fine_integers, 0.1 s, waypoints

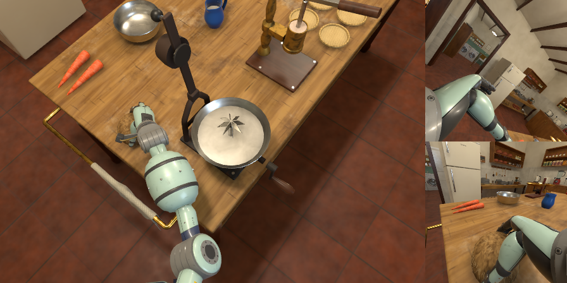R 763 -152 847, 14 48 -87, 99 -13 9, 96, tips 13 -13 122, 21 98 126, 4 102 125, -13 97 122. L 437 428 1197, 76 -61 -23, -64 -76 -10, 96, tips 15 12 123, 21 -106 124, 4 -106 125, -13 -107 122. Camera 253 -383 1785, 41 -2 -91, -11 -99 -3
76251,-15238,84741,-20821,-18709,-6344,9600,1313,-1334,12215,2145,9772,12625,352,10189,12484,-1250,9720,12172,43732,42772,119669,20538,-8430,16931,9600,1500,1195,12310,2112,-10564,12424,396,-10617,12530,-1257,-10692,12153

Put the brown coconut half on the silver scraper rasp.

76376,-15177,87135,-20867,-18647,-6481,8374,940,665,12409,1946,7965,12827,463,8292,12423,-1207,9165,12234,43719,42770,119736,20535,-8444,16950,9600,1500,1195,12310,2112,-10564,12424,396,-10617,12530,-1257,-10692,12153
